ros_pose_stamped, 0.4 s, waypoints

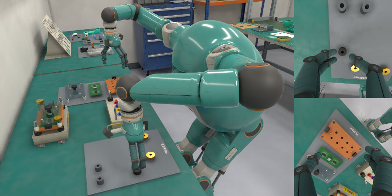R 390 -292 940, 0 0 -100, -71 71 0, 110, tips 0 -64 146, 12 63 147, -12 63 147. L 429 345 851, 0 3 -100, 1 -100 -3, 30, tips 0 24 146, 12 -24 147, -12 -23 147. Base. Camera 520 891 1347, -21 -86 -46, -96 26 -5
right_pose: {position: {x: 0.3895, y: -0.2924, z: 0.9401}, orientation: {x: 0.383, y: -0.924, z: 0.001, w: 0.001}}
right_gripper: {position: 0.1096}
right_thumb: {thumb_x: 0.0000, thumb_y: -0.0640, thumb_z: 0.1456}
right_index: {index_x: 0.0115, index_y: 0.0628, index_z: 0.1470}
right_middle: {middle_x: -0.0115, middle_y: 0.0628, middle_z: 0.1470}
left_pose: {position: {x: 0.4288, y: 0.3447, z: 0.8510}, orientation: {x: -1.000, y: -0.003, z: -0.001, w: 0.015}}
left_gripper: {position: 0.0303}
left_thumb: {thumb_x: 0.0000, thumb_y: 0.0240, thumb_z: 0.1458}
left_index: {index_x: 0.0115, index_y: -0.0235, index_z: 0.1467}
left_middle: {middle_x: -0.0115, middle_y: -0.0231, middle_z: 0.1468}
base: {forward: 0.0000, left: 0.0000, turn_left: 0.000}

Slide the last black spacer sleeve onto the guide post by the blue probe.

right_gripper: {position: 0.1097}
right_thumb: {thumb_x: 0.0000, thumb_y: -0.0639, thumb_z: 0.1458}
right_index: {index_x: 0.0115, index_y: 0.0630, index_z: 0.1470}
right_middle: {middle_x: -0.0115, middle_y: 0.0630, middle_z: 0.1470}
left_pose: {position: {x: 0.4293, y: 0.3459, z: 0.8301}, orientation: {x: -1.000, y: -0.004, z: -0.001, w: 0.015}}
left_gripper: {position: 0.0306}
left_thumb: {thumb_x: 0.0000, thumb_y: 0.0241, thumb_z: 0.1458}
left_index: {index_x: 0.0115, index_y: -0.0236, index_z: 0.1467}
left_middle: {middle_x: -0.0115, middle_y: -0.0241, middle_z: 0.1467}
